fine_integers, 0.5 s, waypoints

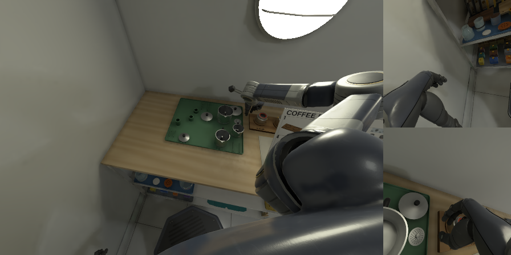R 461 -552 886, -9 -4 -100, 42 -91 0, 21, tips 15 28 124, 24 65 126, 6 64 125, -10 40 66, -21 39 59. L 140 363 601, 0 0 -100, -100 -10 0, 96, tips 15 12 123, 21 -106 124, 4 -106 125, -13 -107 122, -28 -104 102. Base. Camera 99 -31 1459, 55 -25 -80, -41 -91 0
46100,-55234,88636,30450,6734,-1499,2102,1513,2845,12448,2373,6469,12557,581,6424,12516,-976,3996,6601,-2131,3865,5945,14021,36286,60137,23269,-21088,60,9600,1502,1199,12308,2111,-10567,12423,400,-10620,12530,-1256,-10690,12154,-2816,-10437,10222,0,0,0

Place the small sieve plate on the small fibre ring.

47404,-51339,84110,30121,7735,-1516,2107,1546,2873,12447,2375,6411,12558,578,6488,12514,-975,3979,6601,-2110,3867,5951,14027,36288,60134,23278,-21095,73,9600,1501,1197,12309,2112,-10565,12424,400,-10619,12530,-1257,-10691,12154,-2816,-10436,10223,-4,2,-4
